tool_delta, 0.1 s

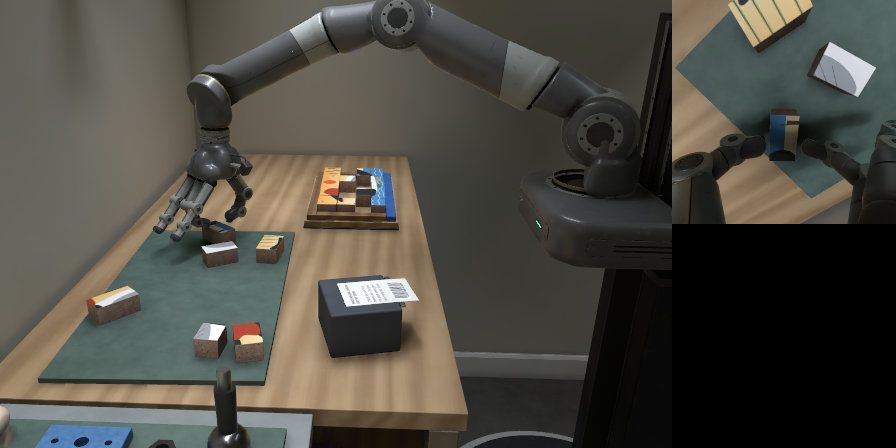R -251 478 1206, -3 100 -4, -67 -5 -74, 41, tips 0 -34 158, 30 123 159, 0 31 160, -30 123 158. Base. Camera 527, 0 37 93, 100 0 0

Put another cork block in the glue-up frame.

R499499507500500500499t500500499i500502498m500500501r500502498 B500500500
